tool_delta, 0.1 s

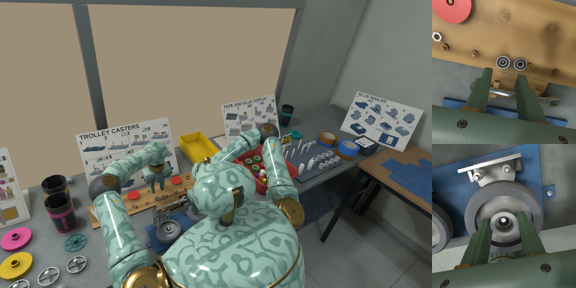R 21 840 706, 0 100 1, 84 0 54, 33. L -175 845 811, 0 100 -1, 84 1 55, 31. Base. Camera 926, 6 58 81, 99 -10 0

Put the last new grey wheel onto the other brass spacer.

R500500506500500500467 L500500500 B500500500
